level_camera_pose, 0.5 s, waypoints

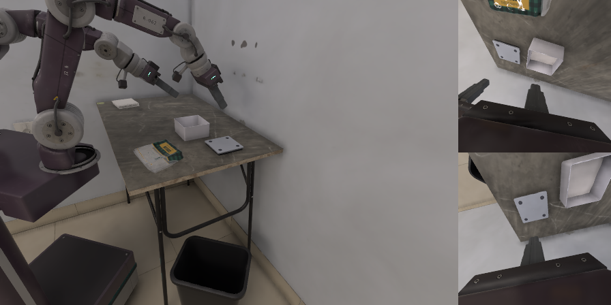R -9 242 795, 47 83 30, -53 0 85, 0. L -197 236 879, 68 63 37, -53 8 84, 0. Camera 1184, 3 48 88, 100 -6 0
R498561449547583530447500585000 L451559470568563537447508584000

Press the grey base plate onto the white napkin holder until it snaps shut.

R498581449 L451579470
